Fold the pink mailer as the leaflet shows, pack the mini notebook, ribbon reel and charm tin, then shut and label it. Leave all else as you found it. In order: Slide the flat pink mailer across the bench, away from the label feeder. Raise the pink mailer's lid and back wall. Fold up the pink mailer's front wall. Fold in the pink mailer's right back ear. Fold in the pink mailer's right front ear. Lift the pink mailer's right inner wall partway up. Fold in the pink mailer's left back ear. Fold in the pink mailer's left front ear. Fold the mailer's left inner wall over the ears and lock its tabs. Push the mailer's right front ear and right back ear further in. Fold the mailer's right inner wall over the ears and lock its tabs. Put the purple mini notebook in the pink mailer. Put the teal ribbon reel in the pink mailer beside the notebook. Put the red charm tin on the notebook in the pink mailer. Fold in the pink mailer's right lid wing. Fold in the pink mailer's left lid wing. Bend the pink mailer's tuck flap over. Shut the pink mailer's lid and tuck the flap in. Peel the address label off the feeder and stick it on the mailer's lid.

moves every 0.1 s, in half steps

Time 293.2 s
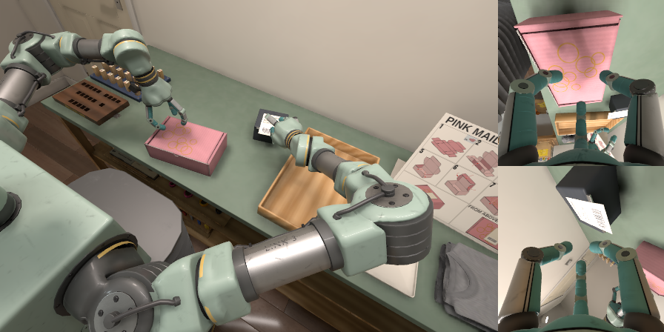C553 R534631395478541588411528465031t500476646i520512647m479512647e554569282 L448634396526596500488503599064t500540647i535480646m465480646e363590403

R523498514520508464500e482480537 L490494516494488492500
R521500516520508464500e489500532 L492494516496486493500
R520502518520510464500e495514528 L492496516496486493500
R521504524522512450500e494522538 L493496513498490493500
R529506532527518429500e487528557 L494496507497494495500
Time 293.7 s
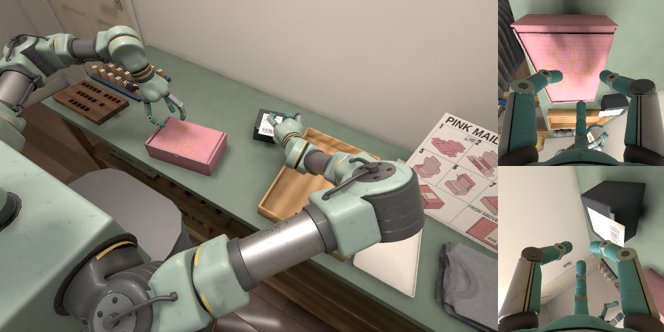C553 R538631399493532594419554475031t500476646i520512647m479512647e552568288 L446634399531595499480507598064t500540647i535480646m465480646e359592403

R535508540526526410500e486546569 L497496503
R538512543523534397500e483566578
R538514543516538393500e487588573
R535514538509540395500e486600567
R532512533503538410500e484600560 L499498498
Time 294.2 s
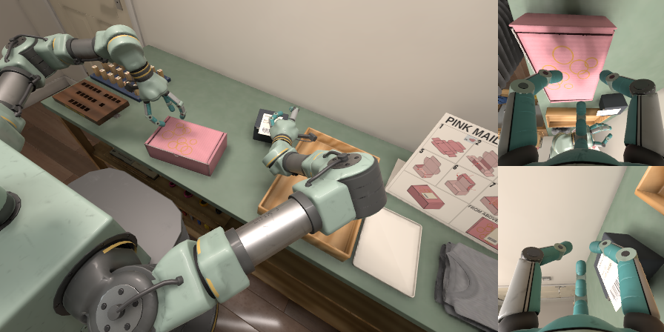C553 R546633408526511596468595498031t500476646i520512647m479512647e549580301 L446634400532595499479508597064t500540647i535480646m465480646e358592403

R528510528500532432500e486586544
R522506520498524454500e487562532
hold
R505500503
hold
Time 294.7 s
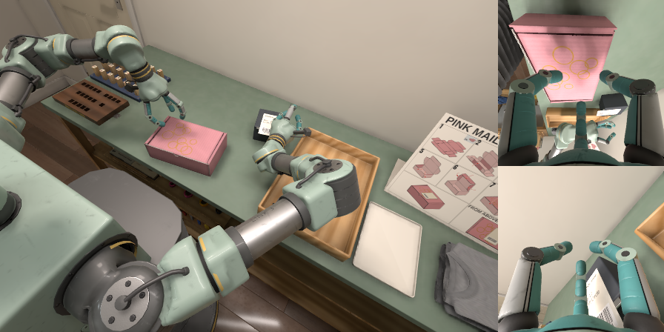C553 R551634412543500590499600500031t500476646i520512647m479512647e548591307 L446634400532595499479508597064t500540647i535480646m465480646e358592403

hold
hold
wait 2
R499496496 L500496494
hold
hold
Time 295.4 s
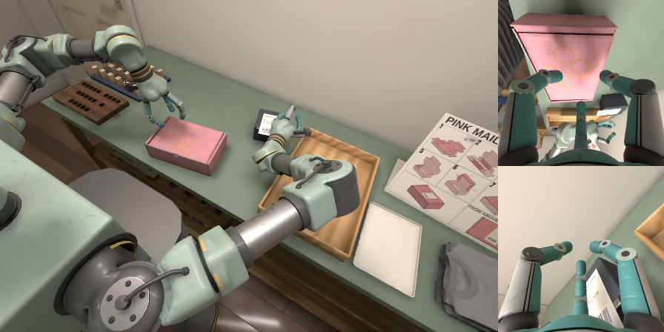C553 R551634412543500590500600500031t500476646i520512647m479512647e548591307 L446634399532595499479508597064t500540647i535480646m465480646e358592403

hold
R501496498
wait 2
B497501500
B487504500
B472509500
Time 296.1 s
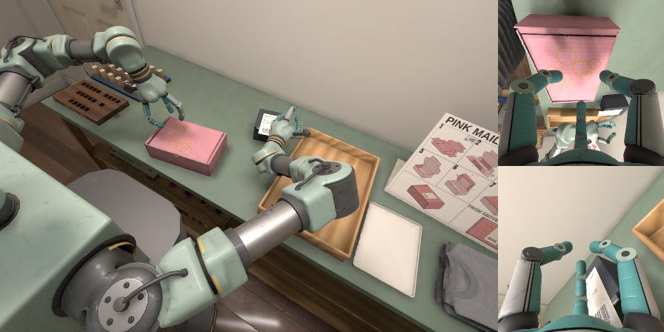C553 R550636410543501590499600500031t500476646i520512647m479512647e546591305 L444634398532595499479509597064t500540647i535480646m465480646e357592401

B458514500
B450517500
B447518501
B451516501
B461513500
